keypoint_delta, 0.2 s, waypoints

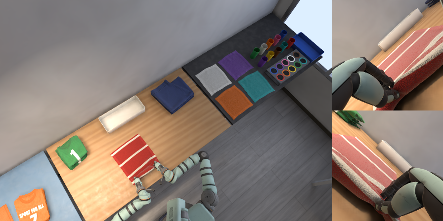R 15 1849 323, -29 93 22, -57 -35 75, 4, tips 14 28 105, 17 44 106, 3 44 104. L -115 1847 220, -13 93 35, 54 36 -76, 2, tips 14 -29 104, 18 -44 106, 4 -42 105. Base. Camera 2662, 5 92 39, 100 -5 0

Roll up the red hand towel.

R503496495503500497508505491t501523491i499484492m501494497 L503496497502501496507505489t501479492i498516493m500507496
